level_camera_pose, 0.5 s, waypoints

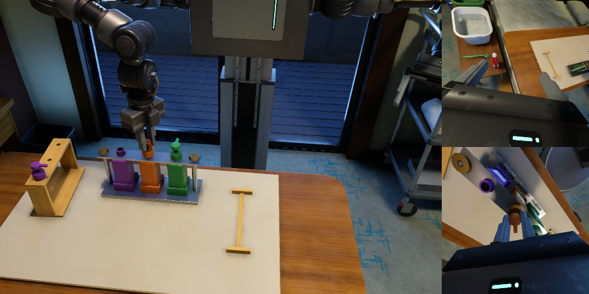R -195 637 839, 0 100 -1, 61 1 79, 22. L 467 473 759, -42 64 -65, -85 -3 53, 110. Base. Camera 820, 0 61 79, 100 -1 0
R451659460500600499561501579022 L617618440458564435415497553110 B500500500

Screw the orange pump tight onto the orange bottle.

R451660460499600499600501504040 L617618440458563435415497553110
